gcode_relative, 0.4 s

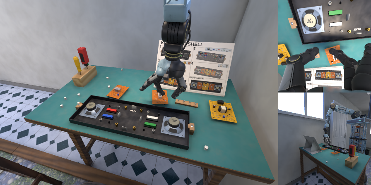R 604 -267 123, -1 1 -100, -6 100 1, 32, tips 0 -30 175, 30 123 158, 0 25 177, -30 123 158. Base. Camera 87 -413 523, 69 41 -60, 48 -88 -4

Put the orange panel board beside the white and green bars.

G91 G1 X61.5 Y49.7 Z-19.4 A-0.4 B-0.6 C15.4 S28.6
M100 (thumb) 0.0 3.9 -0.4
M100 (index) 0.0 -1.8 2.1
M100 (middle) 0.0 -5.9 -1.0
M100 (ring) 0.0 -2.3 1.2
